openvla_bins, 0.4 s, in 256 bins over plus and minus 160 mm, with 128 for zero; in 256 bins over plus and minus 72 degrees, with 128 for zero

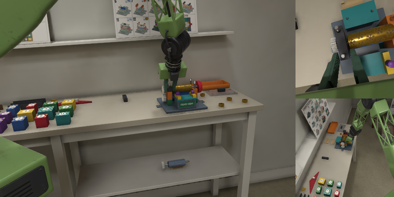R 97 -38 1037, -4 70 71, 98 -10 15, 27. Base. Camera 382, -5 -95 -32

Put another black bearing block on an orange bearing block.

128 111 121 128 128 128 66 128 128 128
